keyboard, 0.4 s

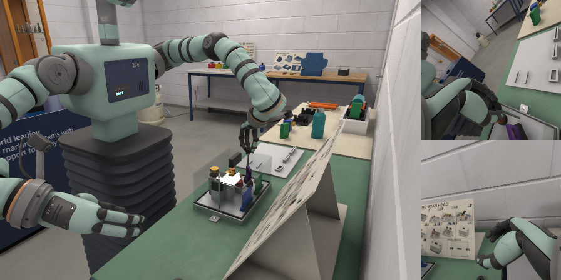R -134 258 344, 54 57 62, 75 0 -66, 35, tips 13 15 104, 20 63 105, 6 63 105. L 121 335 799, 0 100 0, 46 0 -89, 18, tips 14 -23 104, 20 -53 105, 5 -55 105. Base. Camera 469, -1 36 93, 100 2 0

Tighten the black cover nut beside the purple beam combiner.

L> z2 thumb 2 11 2 index 1 -4 1 middle 0 -6 1
